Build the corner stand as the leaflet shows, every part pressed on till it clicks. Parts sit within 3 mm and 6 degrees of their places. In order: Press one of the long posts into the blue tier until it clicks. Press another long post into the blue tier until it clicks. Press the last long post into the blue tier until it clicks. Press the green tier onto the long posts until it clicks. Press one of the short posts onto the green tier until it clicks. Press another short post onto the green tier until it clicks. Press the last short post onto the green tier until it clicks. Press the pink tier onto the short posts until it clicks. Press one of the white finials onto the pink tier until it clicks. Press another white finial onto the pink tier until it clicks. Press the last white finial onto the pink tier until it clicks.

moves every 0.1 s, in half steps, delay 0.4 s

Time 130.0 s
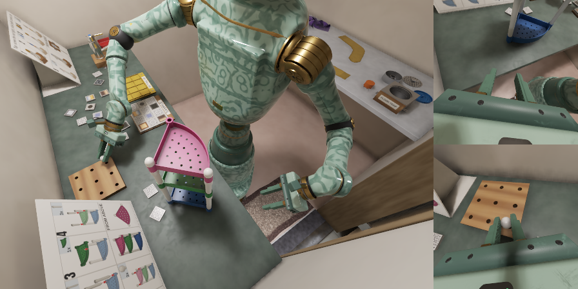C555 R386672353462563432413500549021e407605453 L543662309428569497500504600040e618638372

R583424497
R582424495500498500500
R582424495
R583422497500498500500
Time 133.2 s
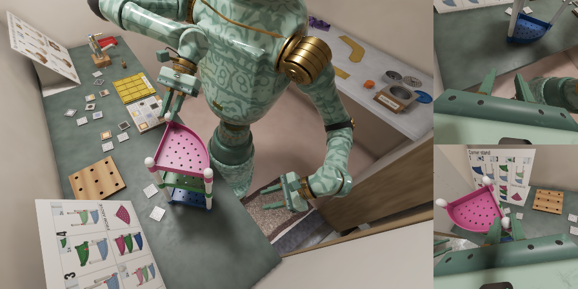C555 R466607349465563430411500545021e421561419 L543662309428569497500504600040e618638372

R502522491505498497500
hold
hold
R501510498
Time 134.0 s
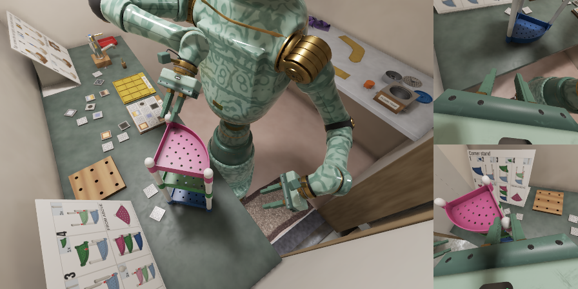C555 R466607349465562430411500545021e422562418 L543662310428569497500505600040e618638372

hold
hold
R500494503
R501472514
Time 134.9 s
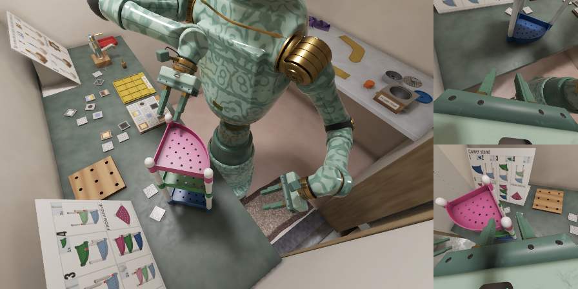C555 R466605350466563430410500545044e421560420 L543662309428569497500504600040e618638372

R402468520
R422474516
R455484510
R483494504
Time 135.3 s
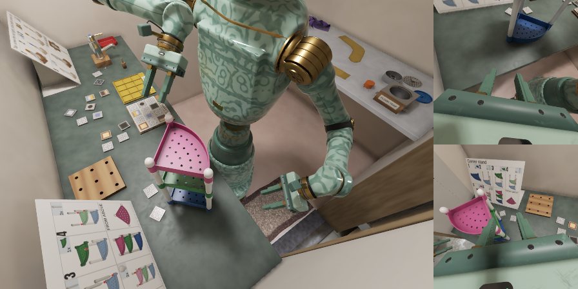C555 R455593357466563430410501544044e413556435 L543662309428569497500504600040e618638372

hold
R501500498
hold
hold
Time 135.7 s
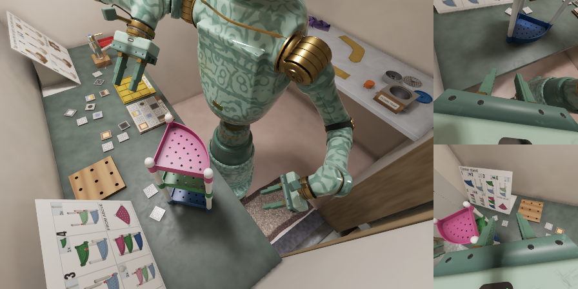C555 R438588361466563430410501544044e406560450 L543662309428569497500504600040e618638372

hold
hold
hold
hold
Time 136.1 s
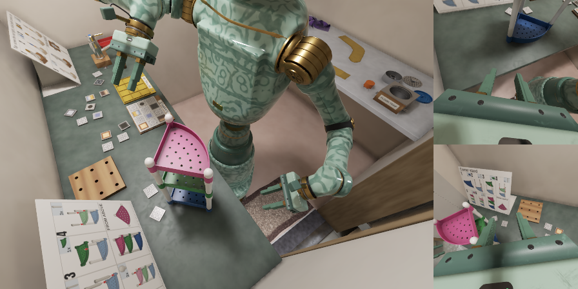C555 R438588360466563430410501544044e406560450 L543662309428569497500504600040e618638372

hold
hold
hold
hold
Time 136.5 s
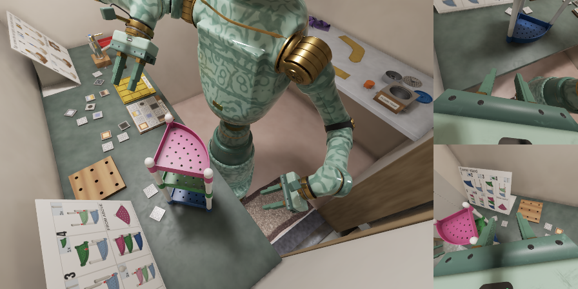C555 R438588360466563430410501544044e406560450 L543662309428569497500504600040e618638372

hold
hold
hold
hold
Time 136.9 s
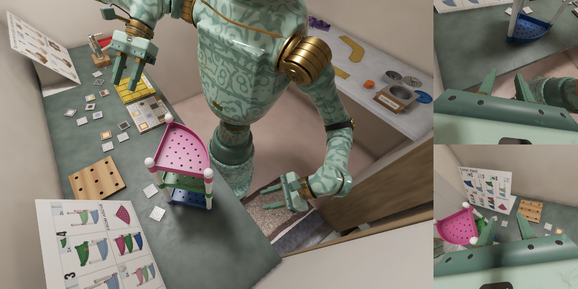C555 R438588360466563430410501544044e406560450 L543662309428569497500504600040e618638372

done
